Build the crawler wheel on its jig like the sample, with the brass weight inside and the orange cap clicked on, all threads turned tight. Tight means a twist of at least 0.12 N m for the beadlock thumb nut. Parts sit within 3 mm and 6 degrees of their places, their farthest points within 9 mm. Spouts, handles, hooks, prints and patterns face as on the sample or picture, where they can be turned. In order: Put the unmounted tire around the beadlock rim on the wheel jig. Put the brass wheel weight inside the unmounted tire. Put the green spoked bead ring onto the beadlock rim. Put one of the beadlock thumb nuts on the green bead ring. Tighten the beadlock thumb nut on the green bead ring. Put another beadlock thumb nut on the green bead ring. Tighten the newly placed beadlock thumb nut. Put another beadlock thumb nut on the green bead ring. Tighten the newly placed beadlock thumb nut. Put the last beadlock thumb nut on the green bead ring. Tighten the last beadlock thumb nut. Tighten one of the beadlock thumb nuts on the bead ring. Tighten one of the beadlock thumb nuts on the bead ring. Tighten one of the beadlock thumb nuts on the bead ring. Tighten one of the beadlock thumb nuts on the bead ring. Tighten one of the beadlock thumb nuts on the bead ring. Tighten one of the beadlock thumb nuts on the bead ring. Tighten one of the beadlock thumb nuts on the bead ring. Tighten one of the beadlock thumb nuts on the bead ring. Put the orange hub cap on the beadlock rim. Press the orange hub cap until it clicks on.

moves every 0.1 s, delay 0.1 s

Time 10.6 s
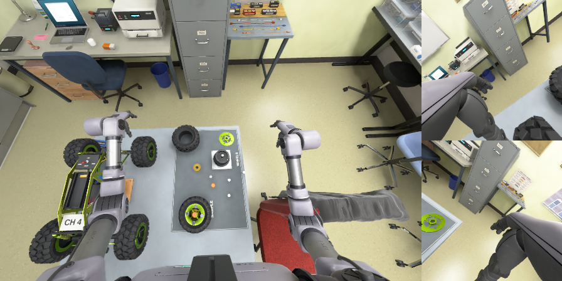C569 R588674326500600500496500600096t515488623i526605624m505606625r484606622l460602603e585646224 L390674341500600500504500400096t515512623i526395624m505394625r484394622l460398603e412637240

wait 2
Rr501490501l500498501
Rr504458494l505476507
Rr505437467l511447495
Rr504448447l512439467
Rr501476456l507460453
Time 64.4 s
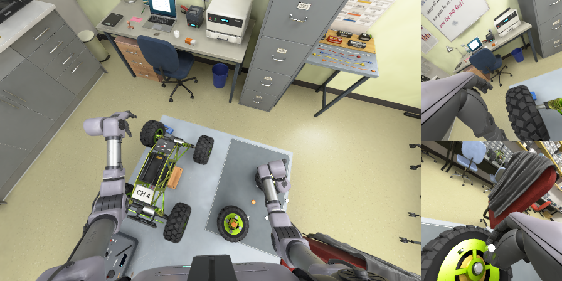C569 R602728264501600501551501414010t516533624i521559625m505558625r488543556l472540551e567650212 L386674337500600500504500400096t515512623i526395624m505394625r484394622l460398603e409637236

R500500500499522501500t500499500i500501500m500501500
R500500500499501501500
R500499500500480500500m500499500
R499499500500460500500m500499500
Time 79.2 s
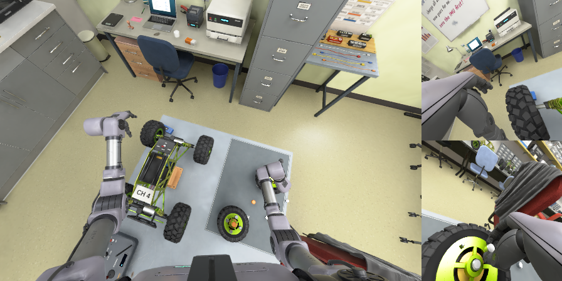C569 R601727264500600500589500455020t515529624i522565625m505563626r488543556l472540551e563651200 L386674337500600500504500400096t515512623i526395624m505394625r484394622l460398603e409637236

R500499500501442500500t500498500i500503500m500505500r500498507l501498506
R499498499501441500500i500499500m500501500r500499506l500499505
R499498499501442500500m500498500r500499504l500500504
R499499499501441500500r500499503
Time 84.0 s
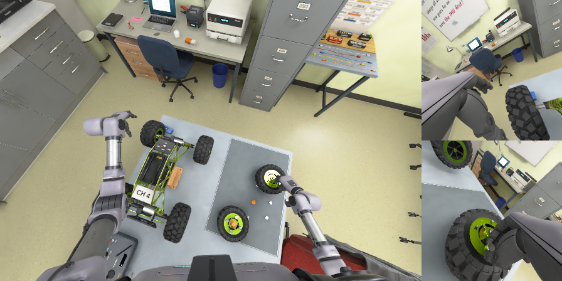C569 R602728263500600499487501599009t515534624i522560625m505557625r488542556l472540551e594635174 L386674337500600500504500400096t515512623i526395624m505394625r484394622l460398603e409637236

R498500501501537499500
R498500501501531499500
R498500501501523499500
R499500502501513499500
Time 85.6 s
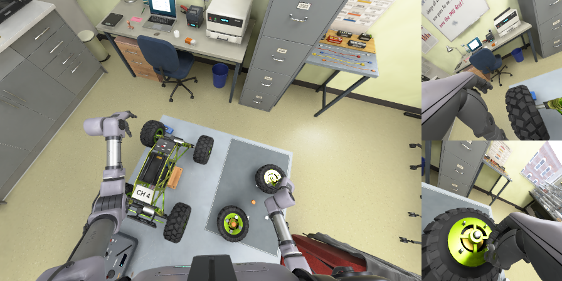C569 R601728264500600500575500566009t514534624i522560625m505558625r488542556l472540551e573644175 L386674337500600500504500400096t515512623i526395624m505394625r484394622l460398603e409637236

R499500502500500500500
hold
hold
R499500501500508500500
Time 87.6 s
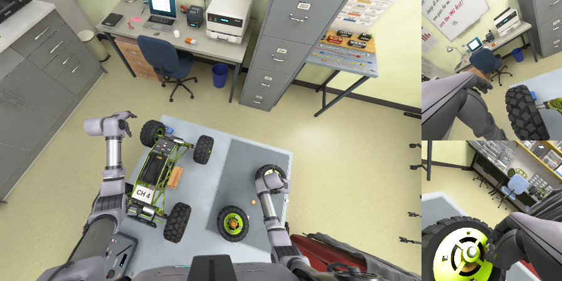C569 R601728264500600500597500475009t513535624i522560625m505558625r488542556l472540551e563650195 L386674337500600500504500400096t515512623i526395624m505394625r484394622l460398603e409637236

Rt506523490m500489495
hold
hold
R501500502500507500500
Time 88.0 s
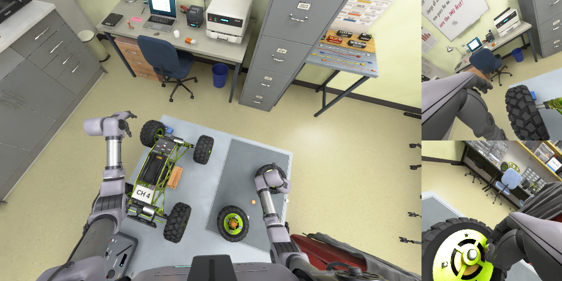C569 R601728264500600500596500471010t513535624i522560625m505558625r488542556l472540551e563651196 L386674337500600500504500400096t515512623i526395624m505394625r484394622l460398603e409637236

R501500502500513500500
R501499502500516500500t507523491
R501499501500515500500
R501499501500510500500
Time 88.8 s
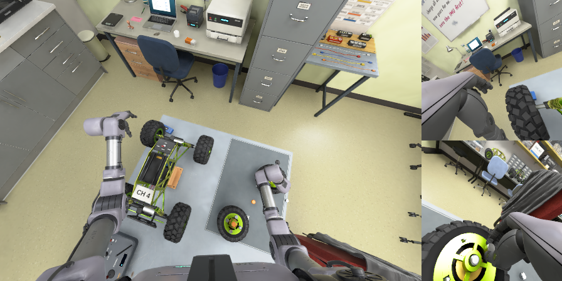C569 R601728264500600500588500453010t514534624i522560625m505559626r488542556l472540551e563651201 L386674337500600500504500400096t515512623i526395624m505394625r484394622l460398603e409637236

R500499500500490500500t500499500i500501500m500500499
Rm500501500
Ri500501500m500501500
R500500500t500500499i500501500m500501500
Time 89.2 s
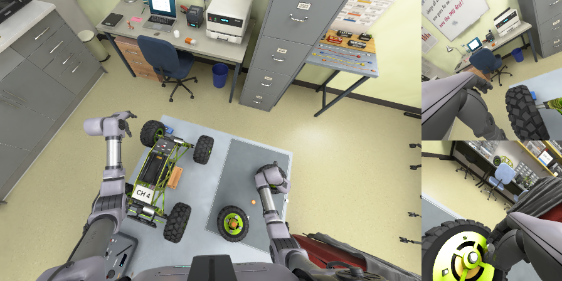C569 R601728264500600500592500461015t513532624i522562625m505561626r488542556l472540551e563651199 L386674337500600500504500400096t515512623i526395624m505394625r484394622l460398603e409637236

Rt500498500i500503500m500503500
Rt500497500m500504500
Rm500503500
R500496500i500500499r500500501l500500501
R500491499500498500500i500500499m500503500
R499486493500492500500t501495500i500504500m500506500r500499505l500499504
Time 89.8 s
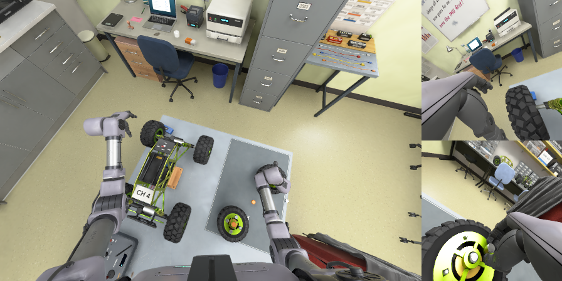C569 R601727264500600500592500461020t513529624i522564625m505564626r488543556l472540551e563651198 L386674337500600500504500400096t515512623i526395624m505394625r484394622l460398603e409637236

R497484484500485500500t501494500i501507501m500507500r500499505l500499504
R494489469500476500500m500505500r500499505l500499505
R492498458500470500500r500499505l500499504
R491511452500465500500r500499504l500499504
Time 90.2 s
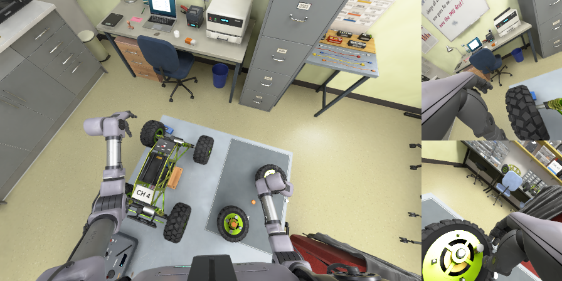C569 R600722256500600500599500485032t514524624i523570625m505571625r488541562l473539556e563647179 L386674337500600500504500400096t515512623i526395624m505394625r484394622l460398603e409637236

R491521453500464500500r500499503
R492531462500465500500
R494537470500467500500r500500501
R496533481501474501500
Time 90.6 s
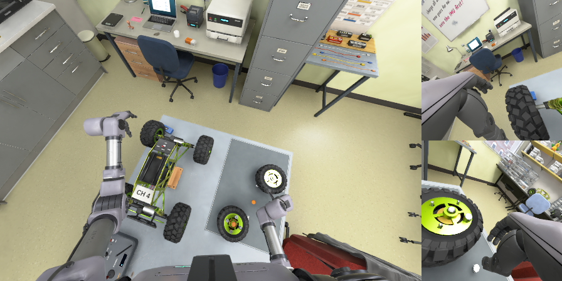C569 R596731239501600499594499534033t514523624i523571625m505571625r489540565l473538559e564639162 L386674337500600500504500400096t515512623i526395624m505394625r484394622l460398603e409637236

R497524488501483501500
R499513494500491501500
R499505498
hold
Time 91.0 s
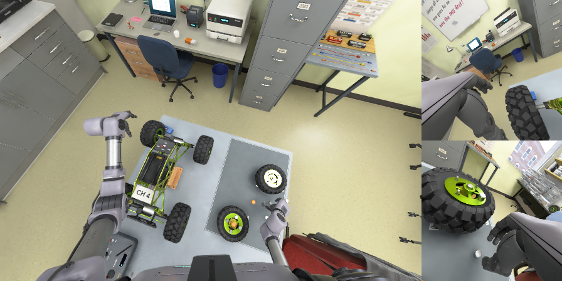C569 R601737234500600500585500553033t514523624i523571625m505571625r489540566l473538559e572636160 L393672337500600500504500400096t515512623i526395624m505394625r484394622l460398603e415635236

hold
R500508502i500499500m500498500
R501516503501500500500t501500500m500499500
R500524504t501506500i500497500m500496499r500500499l500500499
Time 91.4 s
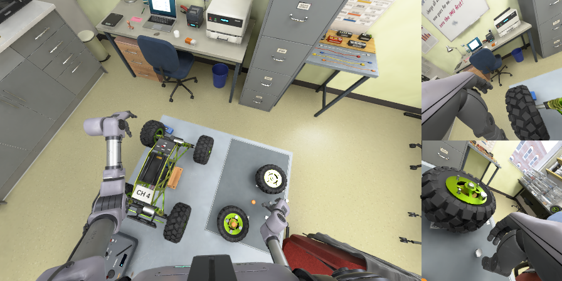C569 R595741235500600500585500553032t514523624i523570625m505570625r489540566l473538559e566639163 L386674337500600500504500400096t515512623i526395624m505394625r484394622l460398603e409637236

R500527503t501502501m500497500r500499500l500499500
R500523502t500503500i500495500m500495500
R500516501t500503500i500495500m500496500r500500501l500500501
Rt500505500i500495500m500495500
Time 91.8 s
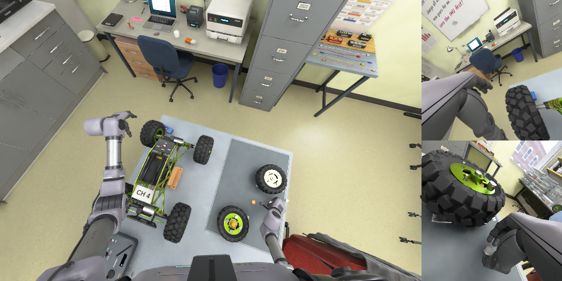C569 R595751236500600500585500553025t515526624i522566625m505566625r489540566l473537559e566643170 L386674337500600500504500400096t515512623i526395624m505394625r484394622l460398603e409637236

R500503500i500495500m500495500
Rt500504500i500495500m500495500
Rt500504500i500495500m500495500
Rt500504500i500495500m500495500
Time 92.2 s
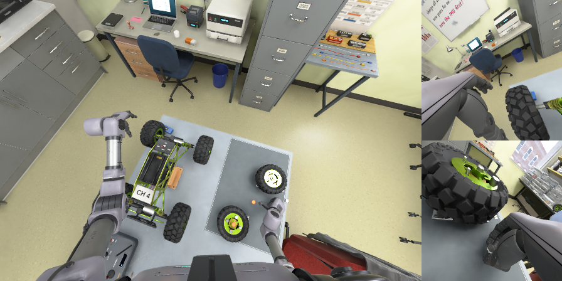C569 R595752236500600500585500553014t515531624i522561625m505560625r489540566l473538560e566643170 L386674337500600500504500400096t515512623i526395624m505394625r484394622l460398603e409637236

Rt500503499i500498499m500499499
Rt501510497i500496498m500497498r500500498l500500498
Rt501517494i500494497m500494496r500500497
R500499500t502517494i499492497m500492496l500500497
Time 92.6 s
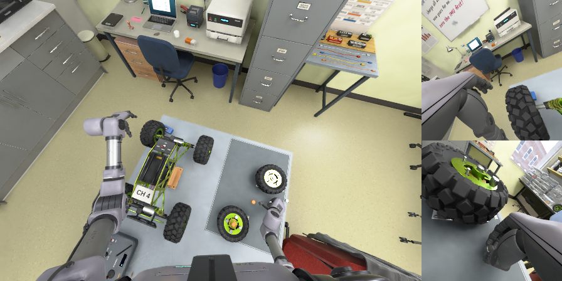C569 R595752236500600500585500553012t515532624i522559625m505559625r489540565l473538559e566643170 L386674337500600500504500400096t515512623i526395624m505394625r484394622l460398603e409637236

R500495500r500500497
R500489500500499500500r500500497l500500498
R500476501500497500500l500500498
R500464502500494500500r500500497l500500498
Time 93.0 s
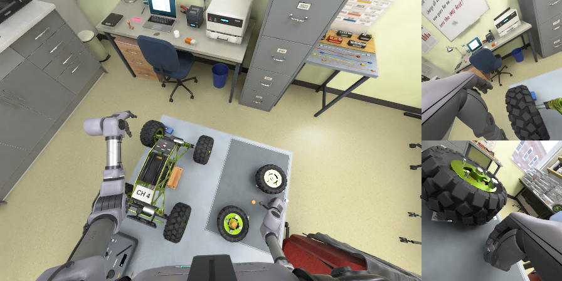C569 R595749236500600500584500554010t515533624i521559625m505559625r489540562l473538556e566641167 L386674337500600500504500400096t515512623i526395624m505394625r484394622l460398603e409637236

R500455505500489500500
R499451508500482500500t501515495r500501497l500501498
R499456512500472500500
R498466516500463500500
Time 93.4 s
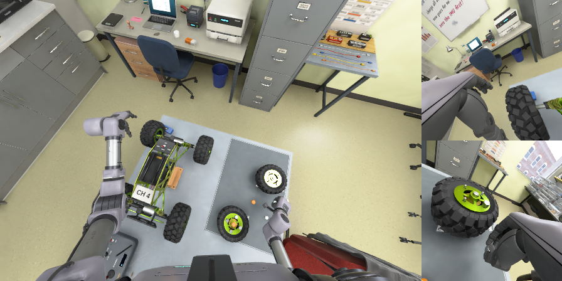C569 R595731238500600500572500569010t515533624i521559625m505559625r488541558l473538554e572633155 L386674337500600500504500400096t515512623i526395624m505394625r484394622l460398603e409637236

R498477518500459500500r500501498l500501498
R498487517500460500500
R499492516500462500500
R499495516500463500500
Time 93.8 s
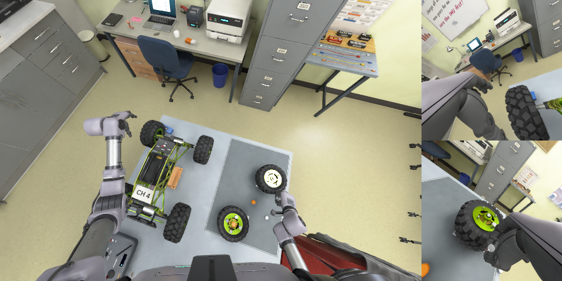C569 R600721244500600500526500597010t515533624i521559625m505559625r488542556l472539552e590627155 L393672337500600500504500400096t515512623i526395624m505394625r484394622l460398603e415635236

R499496516500463500500
R498496516500462500500
R498496516500461500500
R497496517500458500500
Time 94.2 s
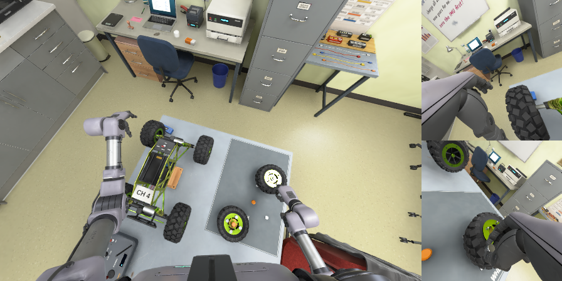C569 R594721252500600500473500596010t515533624i521559625m505559625r488542556l472539552e599626164 L386674337500600500504500400096t515512623i526395624m505394625r484394622l460398603e409637236

R497496519499456500500
R497496520499454501500
R498497520499454501500
R498498520499453501500
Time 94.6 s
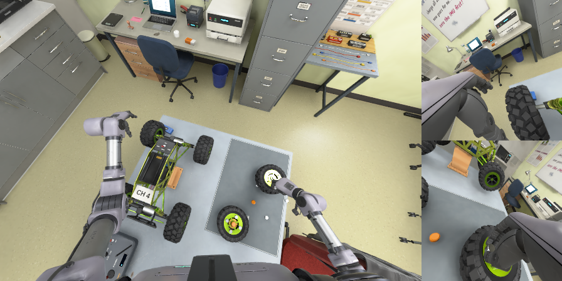C569 R592719259501600501422500563010t515533624i521559625m505559625r488542556l472539552e609627181 L386674337500600500504500400096t515512623i526395624m505394625r484394622l460398603e409637236

R498499519499453501500
R497500519499453500500
R497500519499453500500
R497501520499453500500
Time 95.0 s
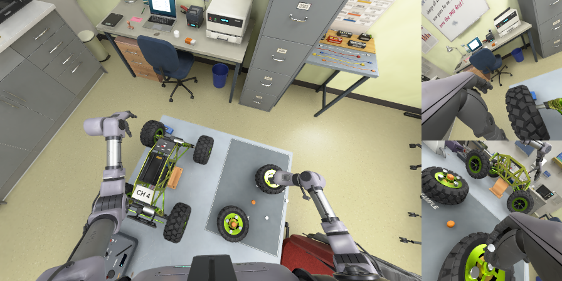C569 R592719267500600502400500502010t515533624i521559625m505559625r488542556l472539552e601637201 L386674337500600500504500400096t515512623i526395624m505394625r484394622l460398603e409637236

R498501519498454499500
R497501519498454499500
R496500519498454499500
R497500519499454499500
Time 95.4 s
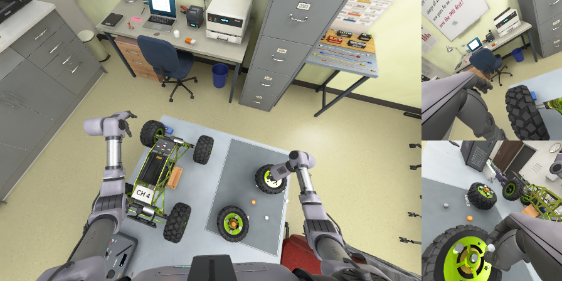C569 R597717275499600502419500441010t515533624i521559625m505559625r488542556l472539552e592641223 L393672337500600500504500400096t515512623i526395624m505394625r484394622l460398603e415635236

R497501517499456498500
R497503514498465498500
R497503509498476498500
R499502505499486498500
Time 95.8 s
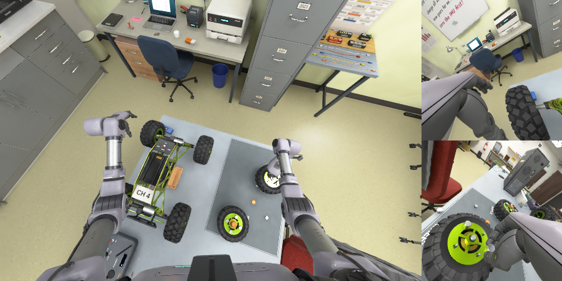C569 R590720282499600501461500408010t515533624i521559625m505559625r488542556l472539552e573643237 L386674337500600500504500400096t515512623i526395624m505394625r484394622l460398603e409637236

hold
hold
hold
R501502499
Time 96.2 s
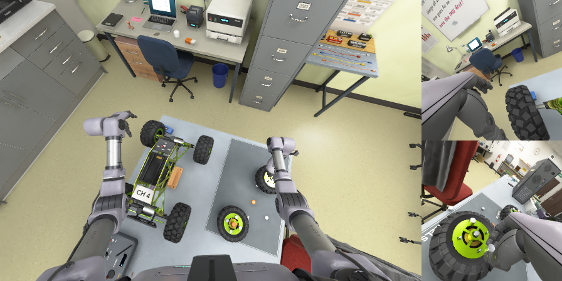C569 R590720283500600500469500405010t515533624i521559625m505559625r488542556l472539552e571643238 L386674337500600500504500400096t515512623i526395624m505394625r484394622l460398603e409637236

R504504498
R506506496
R507508496
R504512497
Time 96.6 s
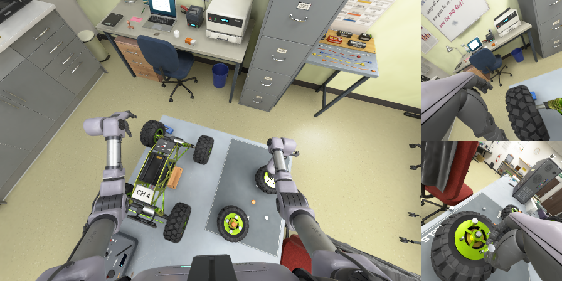C569 R592723282500600500469500405010t515533624i521559625m505559625r488542556l472539552e572643238 L386674337500600500504500400096t515512623i526395624m505394625r484394622l460398603e409637236

R502513500
R500511500
R500507499
hold
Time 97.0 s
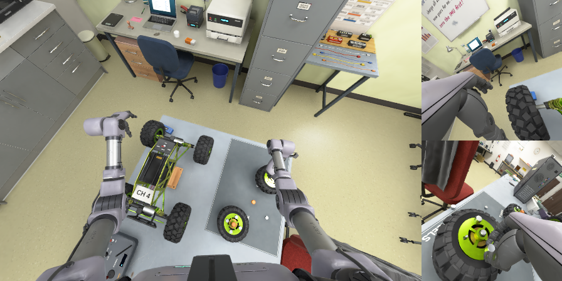C569 R592727281500600500469500405010t515533624i521559625m505559625r488542556l472539552e571642241 L386674337500600500504500400096t515512623i526395624m505394625r484394622l460398603e409637236

Rt503515495m500491496r500501499l500501499
hold
hold
R501500500500508500500
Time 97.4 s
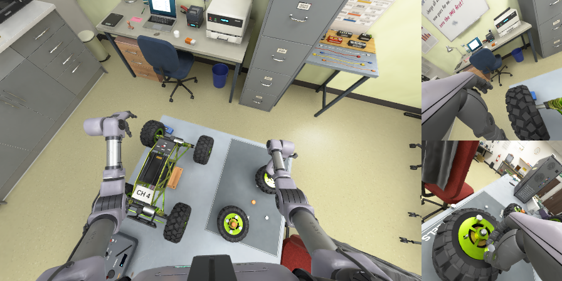C569 R592727282500600500469500405010t515533624i521559625m505559625r488543555l472540551e571642241 L386674337500600500504500400096t515512623i526395624m505394625r484394622l460398603e409637236

R500500500500518500500
R501500499500535500500
R500500499500550500500
R501500499500558500500
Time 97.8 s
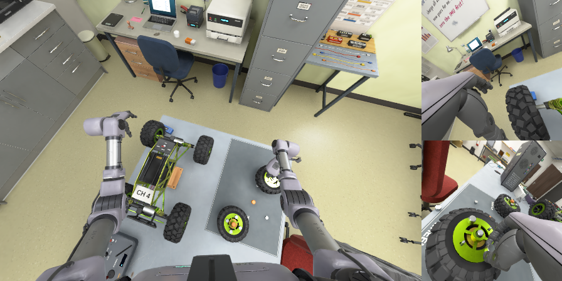C569 R592727281501600500431500427010t516533624i521559625m505558625r488543555l472540551e579641238 L386674337500600500504500400096t515512623i526395624m505394625r484394622l460398603e409637236

R500500499501559500500
R500500499501559500500
R500500499501560501500
R500500499501560501500
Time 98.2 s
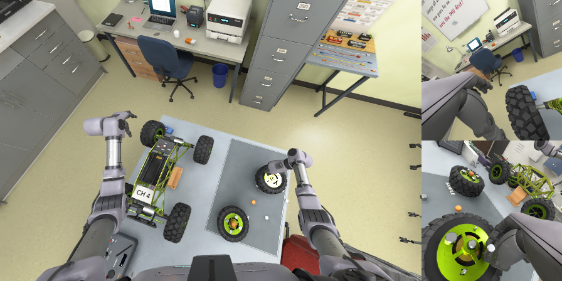C569 R592727281501600499400501501010t516533624i521559625m505558625r488543555l472540551e592642218 L386674337500600500504500400096t515512623i526395624m505394625r484394622l460398603e409637236

R500500499501560501500
R500500499501560500500
R500501499501560500500
R499501499501557500500
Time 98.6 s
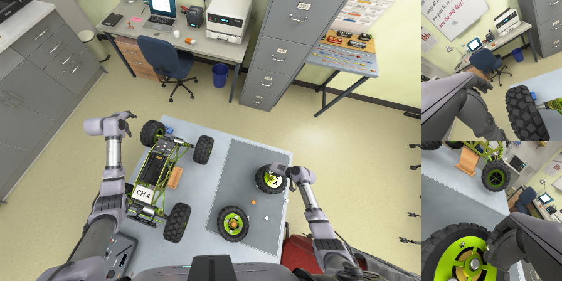C569 R591727281501600499433502574010t516533624i521559625m505559625r488543555l472540551e594641196 L386674337500600500504500400096t515512623i526395624m505394625r484394622l460398603e409637236

R499501499501553500500t501515495i499491497
R499501499501549499500
R499500499501546499500
R499500500501546499500
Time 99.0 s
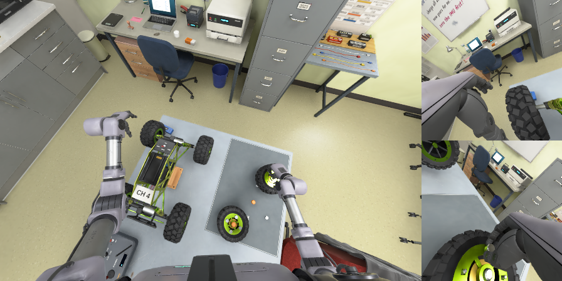C569 R591727281500600499498501600010t516533624i521559625m505559625r488543555l472540551e581645185 L386674337500600500504500400096t515512623i526395624m505394625r484394622l460398603e409637236

R500500500501546499500
R499500500501548499500
R500501500500550499500
R500501500500555499500
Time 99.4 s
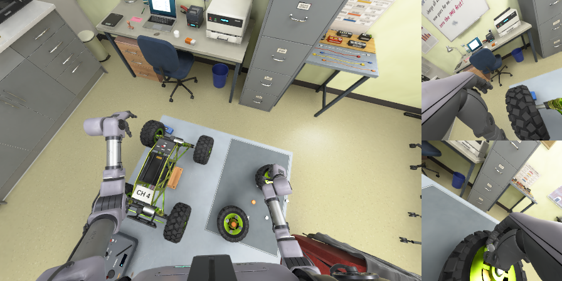C569 R591727282499600500559501581010t516533624i521559625m505558625r488543555l472540551e567649187 L386674337500600500504500400096t515512623i526395624m505394625r484394622l460398603e409637236

R500500501500558499500
R500500500500559499500
R500500500500560499500
R500500500499560499500
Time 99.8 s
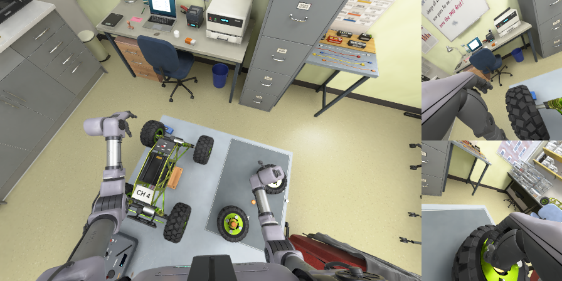C569 R591727282499600501597501523010t515533624i521558625m505558625r488543555l472540551e558651197 L386674337500600500504500400096t515512623i526395624m505394625r484394622l460398603e409637236

R500500500499560500500
R500500500499558500500
R501500500499560500500
R500500500499559500500
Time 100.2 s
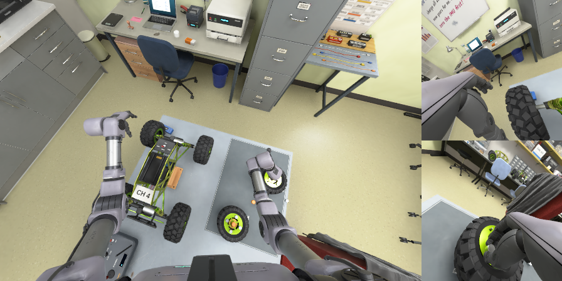C569 R592728282500600501576501435010t515533624i521558625m505558625r488543555l472540551e556650224 L386674337500600500504500400096t515512623i526395624m505394625r484394622l460398603e409637236

R500500500499552500500t501508498i500496499m500496499
R500500500499537500500t501500500i500501500m500499500
Rt500499500m500501500
R500499500499497501500i500501500
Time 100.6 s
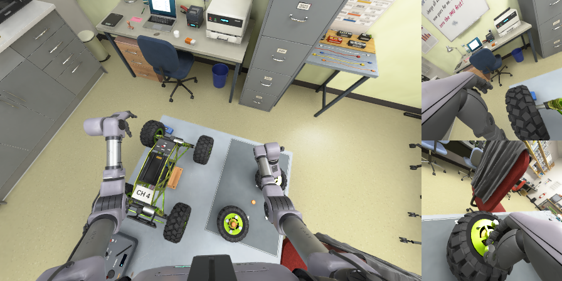C569 R592727282501600500532500405013t515531624i522559625m505560625r488543555l472540551e561646236 L386674337500600500504500400096t515512623i526395624m505394625r484394622l460398603e409637236

R500499500500476501500t500501500i500499500m500499500
R499499500500458500500t500501500i500499500m500499500
R498499500500446500500t500497500i500503500m500503500
R498498500500441500500t500495499i501507499m500507499r500499503l500499503
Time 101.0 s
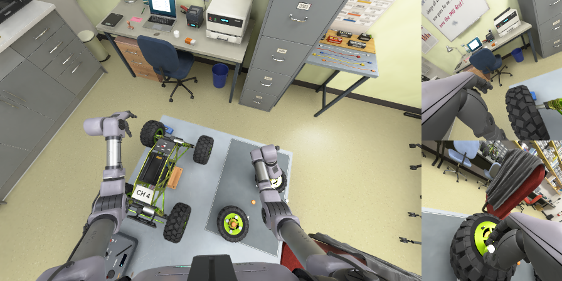C569 R592727282500600500574500433015t515531624i522561625m505560625r488543555l472540551e557649225 L386674337500600500504500400096t515512623i526395624m505394625r484394622l460398603e409637236

R499498500500441500500t500494500i501508500m500507500r500499505l500499504
R499499500501441499500t500497500m500504500r500500506l500499504
R499500499501441499500t500500501i500502501r500499505l500499505
R499500499501441500500i500499500r500499505
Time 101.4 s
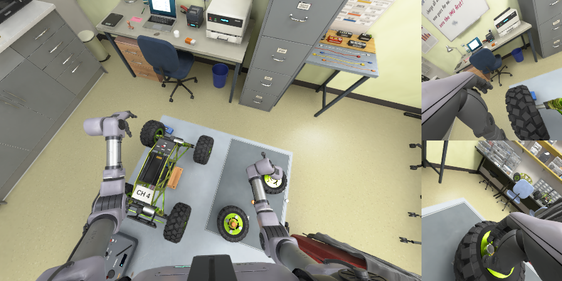C569 R591727282500600499600500509027t515526624i522568625m505567625r488542561l473539555e556652203 L386674337500600500504500400096t515512623i526395624m505394625r484394622l460398603e409637236

R500500499501441500500t500501500r500498504l500499504
R500499500501440501500r500499503l500499502
R500499499501443501500
R500499500501447501500
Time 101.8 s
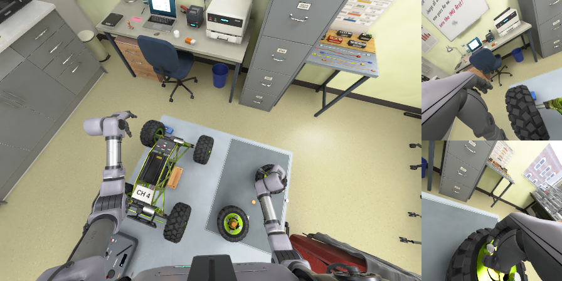C569 R591727282500600499561501579025t515527624i522567625m505567625r489540566l473538559e566649187 L386674337500600500504500400096t515512623i526395624m505394625r484394622l460398603e409637236

R500499500501450501500
R501499500501451501500
R501500499501454501500
R501500500500454501500
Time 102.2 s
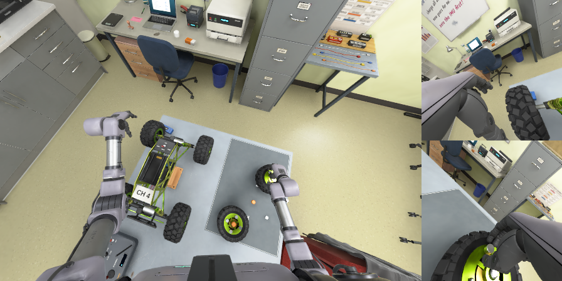C569 R591727281501600499505501600025t515527624i522567625m505567625r489540566l473538559e576646184 L386674337500600500504500400096t515512623i526395624m505394625r484394622l460398603e409637236

R500499500500453501500
R500498501500449501500
R500499500500445501500
R500499501499443502500
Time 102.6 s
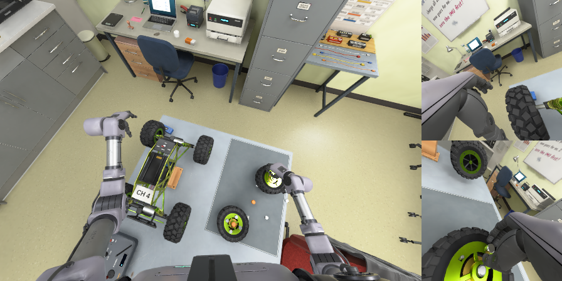C569 R591727281502600500434501575023t515529624i522567625m505567625r489540566l473538559e594640194 L386674337500600500504500400096t515512623i526395624m505394625r484394622l460398603e409637236

R501499500499441502500
R501498501499440502500
R500498501499440501500
R500499501499440501500
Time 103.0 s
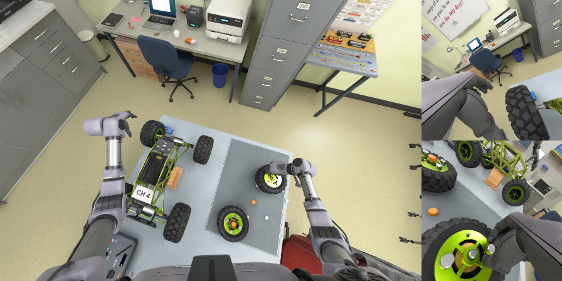C569 R598725280501600501400501503025t515527624i522567625m505567625r489540566l473538559e599639216 L393672337500600500504500400096t515512623i526395624m505394625r484394622l460398603e415635236

R500500501499440501500
R500500501498440500500t500501500i500499500m500498500
R499500501498441499500t500504500i500496500m500496500
R498501501498444499500m500496500
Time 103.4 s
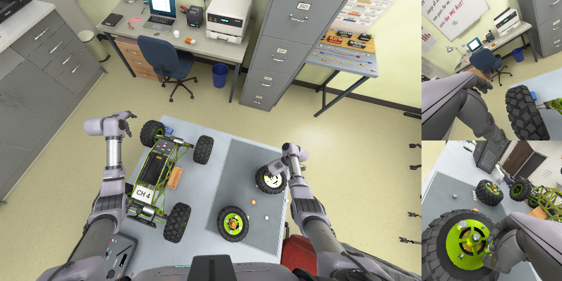C569 R592727281500600501432501427022t515528624i522566625m505565625r489540566l473538559e579641237 L386674337500600500504500400096t515512623i526395624m505394625r484394622l460398603e409637236

R498501500499458500500t500504500i500496500m500496500
R499500500499471500500t500504500i500495500m500496500
R501500500499486499500m500496500
Rt500499500i500495500m500495500
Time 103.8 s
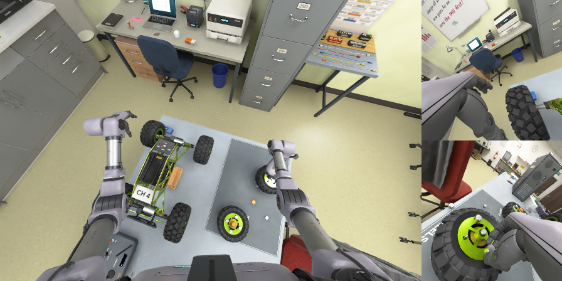C569 R592727281500600500469500405014t515532624i522560625m505560625r489540566l473538559e571642241 L386674337500600500504500400096t515512623i526395624m505394625r484394622l460398603e409637236

Ri500495500m500499500
Rt500504499i500499499m500498499
R500500501500502500500t501511497i500496498m500496498r500500498l500500499
R500500501500509500500t501517495i500494497m500493497r500500497l500500497
